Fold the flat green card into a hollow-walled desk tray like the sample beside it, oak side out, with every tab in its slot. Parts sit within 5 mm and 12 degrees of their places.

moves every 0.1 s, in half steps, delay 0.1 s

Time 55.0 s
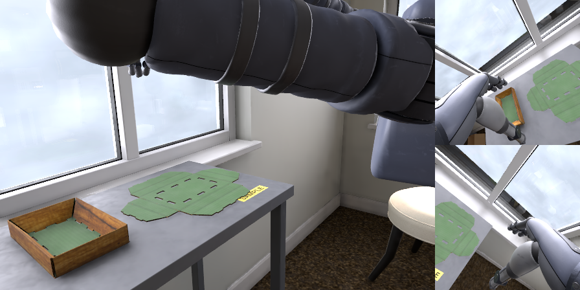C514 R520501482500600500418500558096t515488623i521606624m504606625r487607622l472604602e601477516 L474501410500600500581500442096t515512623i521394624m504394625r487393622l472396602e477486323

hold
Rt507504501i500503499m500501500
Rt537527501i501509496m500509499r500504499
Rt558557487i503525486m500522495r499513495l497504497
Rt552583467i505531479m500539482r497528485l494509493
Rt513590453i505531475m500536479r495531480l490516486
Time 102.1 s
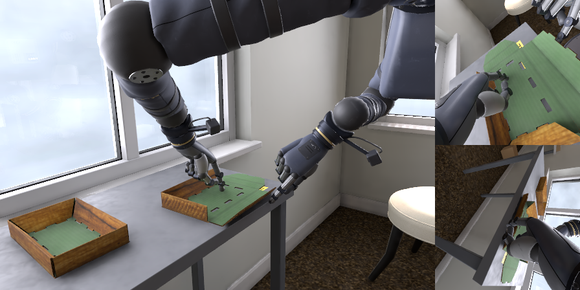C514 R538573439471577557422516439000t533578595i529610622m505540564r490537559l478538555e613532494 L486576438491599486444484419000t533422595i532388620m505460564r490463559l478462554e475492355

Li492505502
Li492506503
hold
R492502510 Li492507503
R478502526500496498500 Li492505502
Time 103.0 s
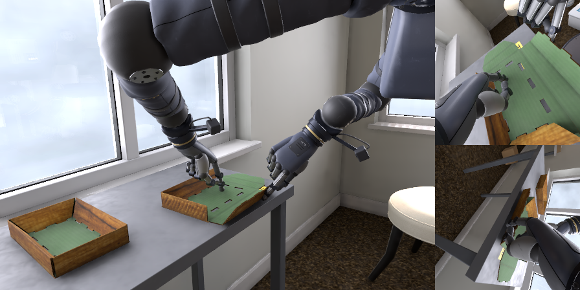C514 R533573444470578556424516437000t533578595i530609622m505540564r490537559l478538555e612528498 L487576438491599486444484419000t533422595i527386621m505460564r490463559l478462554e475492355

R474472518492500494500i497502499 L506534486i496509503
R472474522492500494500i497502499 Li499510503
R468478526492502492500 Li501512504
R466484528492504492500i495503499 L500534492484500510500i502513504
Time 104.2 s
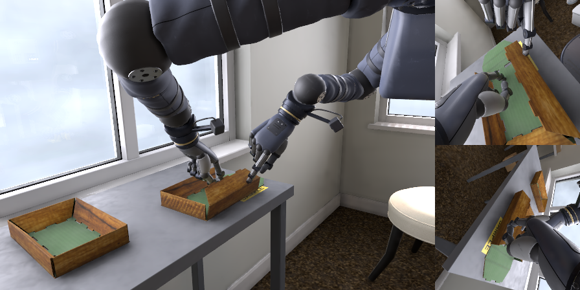C514 R525565450478586547427517434000t533578595i525609622m505540564r490537559l478538555e605520504 L487576438490599486446483418000t533422595i525386619m505460564r490463559l478462554e475492355

Ri498504499 Li503516506
R494506504500502498500 Li503517506
R488506514494502496500i501504498 Li504517506
R478506526490502494500i502504498 Li504519506
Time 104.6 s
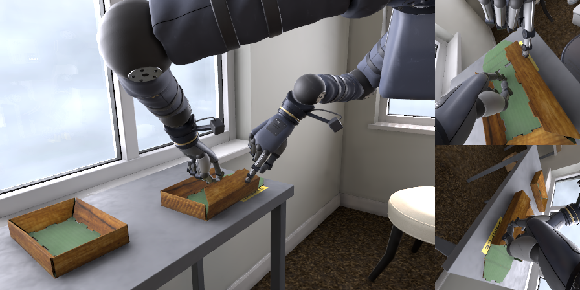C514 R525565450478586546427517434000t533578595i524611621m505540564r490537559l478538555e605520504 L487575439490599486446483417000t533422595i526386620m505460564r490463559l478462554e475492355

R472500532484500494500i503503499 L500536486i504520506
R472494530480498494500i501500500 L498536486i504522506
R474498528478496494500i501499500 L496536486
R476504526476496494500i500497501 L496536488i502522506
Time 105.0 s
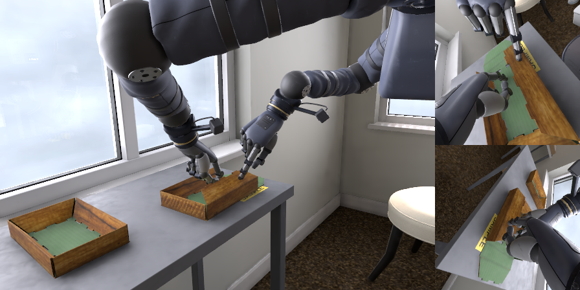C514 R520564455481592534429511431000t533578595i528615620m505540564r490537559l478538555e606516507 L487575439490599487446483417000t533422595i529387620m505460564r490463559l478462554e475492355

R480512522474496492500i500497501 L496536486i501523506
R482518518474496492500i499495502 L498534486
R486522514476498490500i499494502 L502520492
R490522512480500490500i499494502 L504504496i499522506
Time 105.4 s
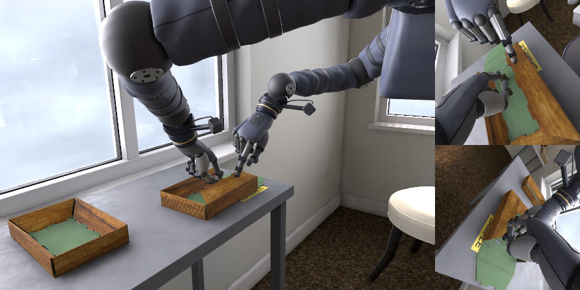C514 R517566458485598516432502427000t533578595i530614620m505540564r490537559l478538555e606512510 L487575440490599486446483418000t533422595i531389621m505460564r490463559l478462554e475492356

R494518508488502492500i498493502 L500482496e496470518
R498512504496502494500 L494462492492500506500i498518503e492462502
R502508500500500496500 L488450486500498502500i499496499
Ri499494502 L490454472504496500500i501485496
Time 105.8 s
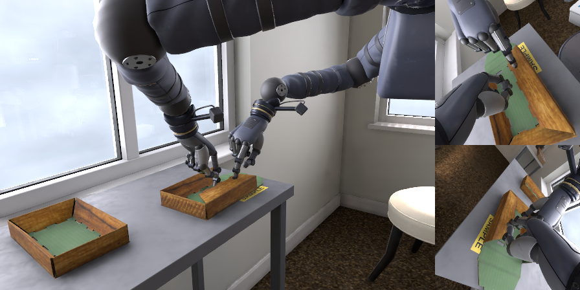C514 R516568459490599508431499427000t533578595i529610621m505540564r490537559l478538555e606512510 L486569439488598482446478418000t533422595i530411626m505460564r490463559l478462554e474487357

R502506500i499495502 L520466452508498500500i501481495
R502506500500500496500i500495502 L554480438512500502500i499487496
L581500435514500504500
Ri500494502 L584516445516500504500e506508438
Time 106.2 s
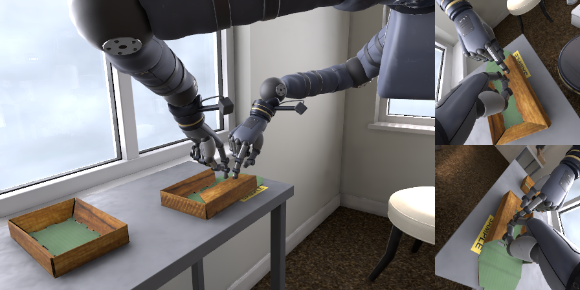C514 R516568459490599507432499427000t533578595i528610621m505540564r490537559l478538555e606512510 L492563429487599489448484416000t533422595i530392622m505460564r490463559l478462554e473483344

L564538468514500500500e508522470
R502510502 L534552496510502498500i500499500
R502514502500500494500i500495502 L512552512
R502518500500500490500 L500538516
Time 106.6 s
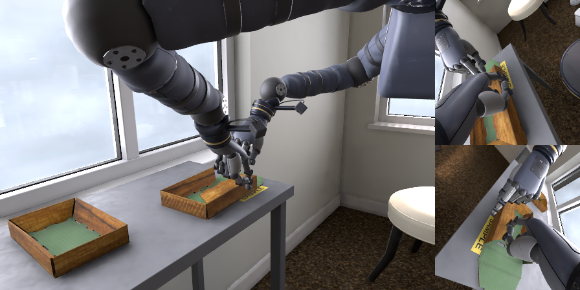C514 R516568459491599507431498427000t533578595i529609621m505540564r490537559l478538555e605512510 L504571424486599498447491416000t533422595i529390621m505460564r490463559l478462554e474487337

R504524498500500486500 L496520514
R506528496500500484500i500496502 L494506508
R508530496500500484500 L494500504500500498500
R508528494502500488500 L492500504
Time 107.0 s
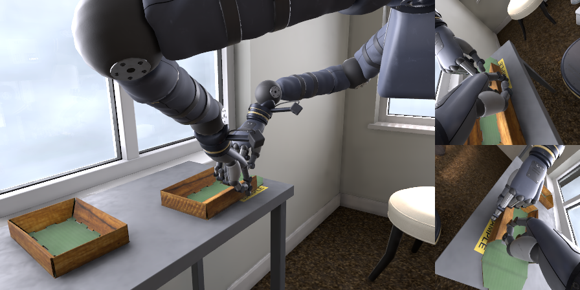C514 R516572459499600505431503428000t533578595i528609622m505540564r490537559l478538555e603512509 L503575426486599498447491416000t533422595i529390621m505460564r490463559l478462554e475490340

R512524490502500490500 L494500504
R516520488500498492500i501497501 L496500504
R514514492 L496498504
hold
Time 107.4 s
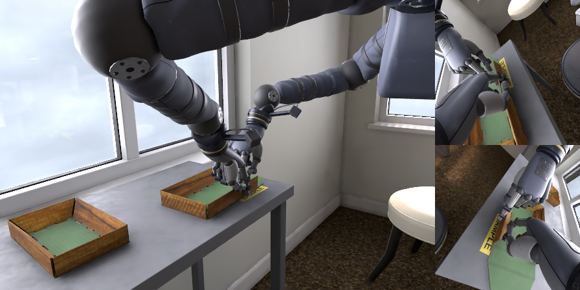C514 R518574457503600504431505428000t533578595i526609622m505540564r490537559l478538555e602513508 L502575427487599498447491416000t533422595i530390621m505460564r490463559l478462554e474490341

Ri503498501 Li498500500
Ri504498500
R504510496 L496500502i497500500
R490508500i505498500 L484502504498500496500
R476504508i505498500 L470502506494502492500i497499500
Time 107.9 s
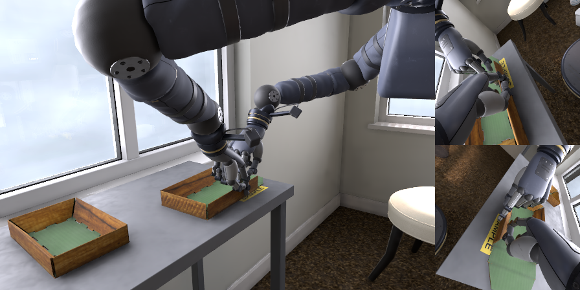C514 R517575458503600504431505428000t533578595i527609622m505540564r490537559l478538555e602513508 L502575427488599498446491416000t533422595i530391622m505460564r490463559l478462554e474490341

R476500514i505498500 L466498496492504490500i496499500
R486498518 L470496480492504490500i496500500
R500498516502502498500i502498501 L462494450496502492500
R508500512504504498500i499501500 L447492424i500501500e507486428
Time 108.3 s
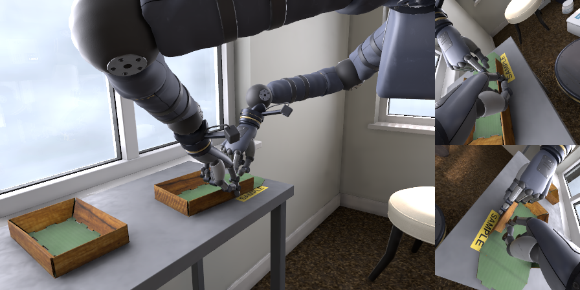C514 R513574461505600504431506428000t533578595i532607621m505540564r490537559l478538555e598513507 L496575425494600493443491418000t533422595i527390621m505460564r490463559l478462554e474489341

R510500506504504498500i497502500e504492508 L439492412i502500500
R506502502502504498500 L439494422
R506502488 L444498452
R508502468 L448498484
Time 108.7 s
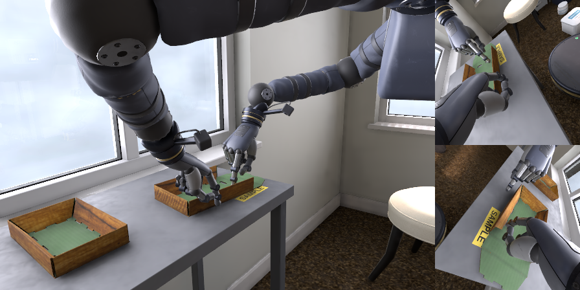C514 R515574462506600506429508430000t533578595i529609622m505540564r490537559l478538555e599512509 L483573408495600493443492418000t533422595i528390621m505460564r490463559l478462554e477486325

R502500456 L444498502
R494500450 L438500510
R482500446 L434500517
R472500446 L436500530e490508548
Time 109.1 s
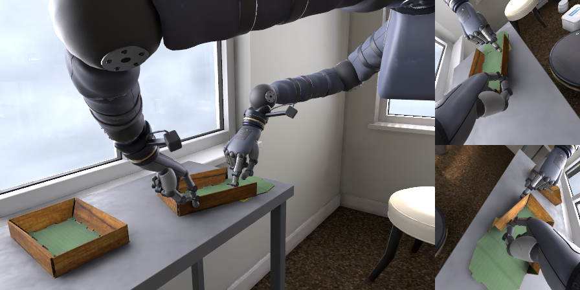C514 R515574453506600506429508430000t533578595i529609622m505540564r490537559l478538555e597514507 L471573408495600493443492418000t533422595i528390621m505460564r490463559l478462554e477487325

R464500454 L440500540e490506556
R460500460i500501500 L444500548
R456500468 L454500552
R456500476 L466500556
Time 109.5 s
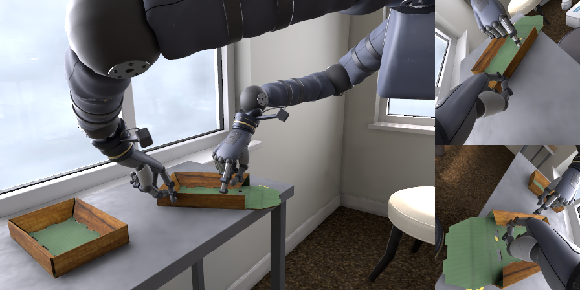C514 R507575443506600506429508430000t533578595i529610622m505540564r490537559l478538555e588516501 L458573417496600493443492418000t533422595i528390621m505460564r490463559l478462554e475489336

R456500486 L478500554
R464498494 L486496546
R488482504506502506500 L490482520498500504500
R516468512510502510500 L496466494496500504500
